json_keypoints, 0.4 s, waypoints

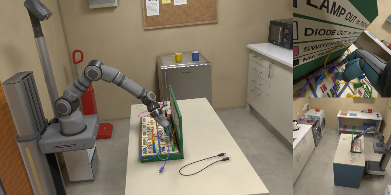R 581 -132 84, 20 7 -98, 32 -95 0, 14, tips 12 21 104, 13 59 105, 5 37 63. Base. Camera 466 -1264 756, 2 93 -37, 99 -5 -9
{"arm": {"points": [557.4, -139.6, 201.8, 575.7, -115.5, 84.4, 586.6, -148.1, 84.5], "thumb": [12.5, 20.9, 104.2], "index": [12.7, 59.0, 105.3], "middle": [5.0, 36.7, 63.1]}, "base": [0.0, 0.0, 0.000]}

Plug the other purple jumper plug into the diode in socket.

{"arm": {"points": [538.5, -172.9, 264.3, 555.3, -148.4, 146.6, 563.4, -183.9, 146.0], "thumb": [12.5, 19.1, 104.5], "index": [12.4, 60.1, 105.5], "middle": [5.7, 36.2, 62.0]}, "base": [0.0, 0.1, 0.000]}
